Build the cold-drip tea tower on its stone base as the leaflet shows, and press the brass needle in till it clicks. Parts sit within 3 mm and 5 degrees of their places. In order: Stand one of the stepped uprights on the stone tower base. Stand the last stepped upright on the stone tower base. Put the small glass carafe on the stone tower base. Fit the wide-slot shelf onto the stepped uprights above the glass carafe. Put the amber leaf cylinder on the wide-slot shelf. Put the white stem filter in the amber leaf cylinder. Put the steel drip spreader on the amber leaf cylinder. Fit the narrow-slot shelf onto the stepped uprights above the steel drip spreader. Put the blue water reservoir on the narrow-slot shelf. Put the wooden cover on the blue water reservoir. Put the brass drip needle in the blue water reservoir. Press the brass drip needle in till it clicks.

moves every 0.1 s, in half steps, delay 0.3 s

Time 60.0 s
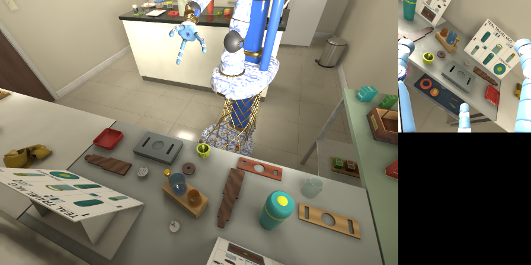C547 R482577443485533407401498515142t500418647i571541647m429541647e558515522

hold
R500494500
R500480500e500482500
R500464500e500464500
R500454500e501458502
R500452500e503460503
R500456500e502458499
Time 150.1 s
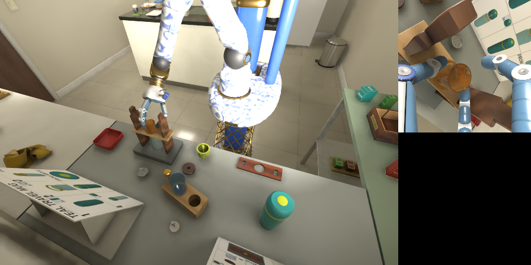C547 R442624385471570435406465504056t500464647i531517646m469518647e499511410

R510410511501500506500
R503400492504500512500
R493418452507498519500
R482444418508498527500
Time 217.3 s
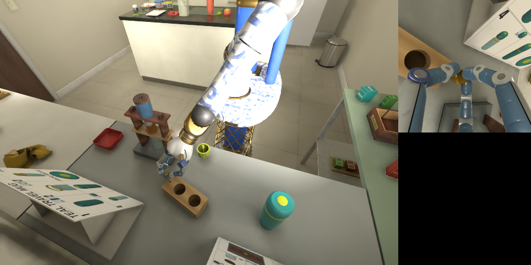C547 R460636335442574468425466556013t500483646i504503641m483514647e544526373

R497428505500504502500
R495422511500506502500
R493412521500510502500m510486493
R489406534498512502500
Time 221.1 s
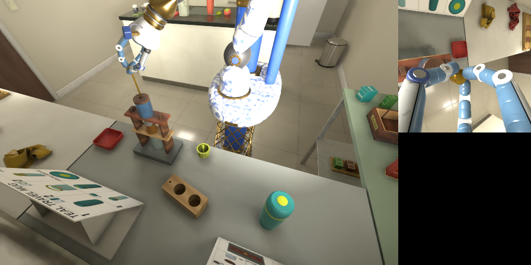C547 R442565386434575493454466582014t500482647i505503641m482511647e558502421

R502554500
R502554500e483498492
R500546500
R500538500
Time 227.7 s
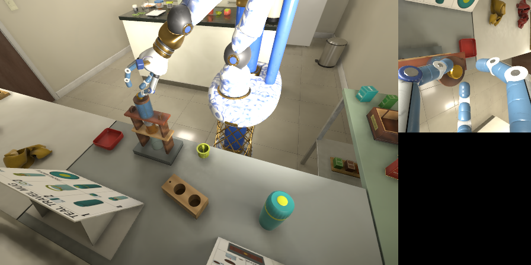C547 R444584386434575493454466582038t500473647i523514647m477513647e554502417

R457480498499500462500
R462484503493496463500
R480488515485492468500t500499500i502501500
R500488526478488473500
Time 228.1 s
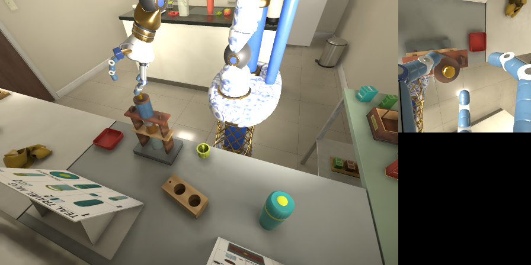C547 R440577384452588496448475581076t500453647i540523647m460523647e539499425

R532484540477488477500
R561482546479490481500
R585486540489496492500e611504415
R596492535502502502500e631522396
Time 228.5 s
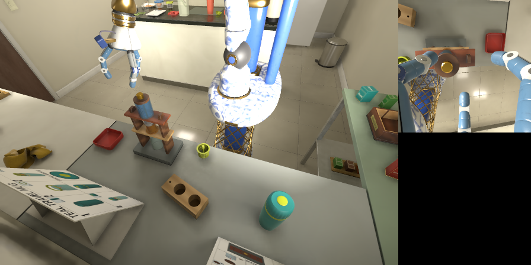C547 R436574387475596484439498580084t500450646i543525646m457525646e523499434

R595496529511506508500e627540397
R584500522514506510500e613548417
R565502517513506508500
R546502514511506505500
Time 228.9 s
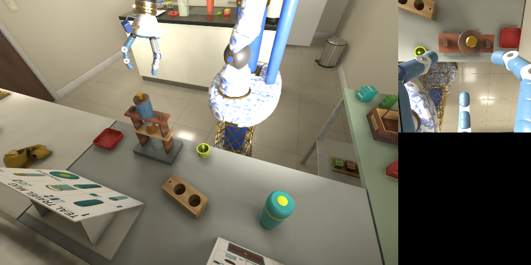C547 R456570396481595475437508578084t500450646i543525647m457525646e546500418

R525504508506504501500
R508502503504502499500
hold
hold
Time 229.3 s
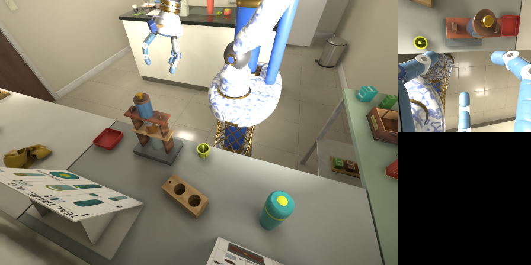C547 R468570399474595483440498580084t500450646i543525647m457525646e565510404

hold
hold
hold
hold
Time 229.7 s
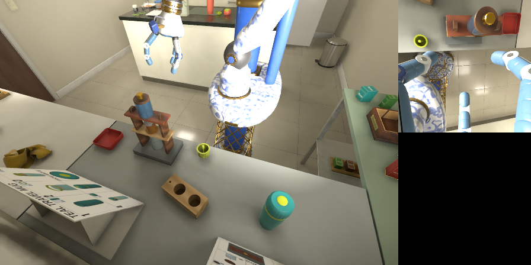C547 R469571399474595484441497580084t500450646i543525647m457525646e567510404

hold
hold
hold
hold
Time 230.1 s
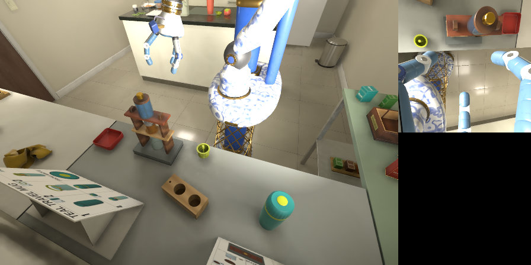C547 R469571399475595485441497580084t500450646i543525647m457525646e566510404

hold
hold
hold
hold
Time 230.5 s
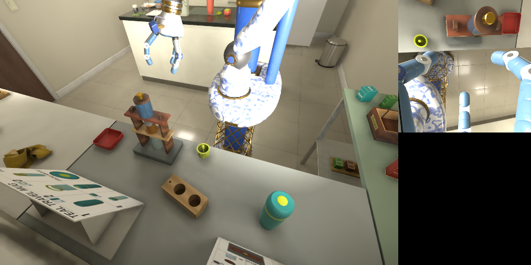C547 R469571399475595485441497580084t500450646i543525647m457525646e566510404

done
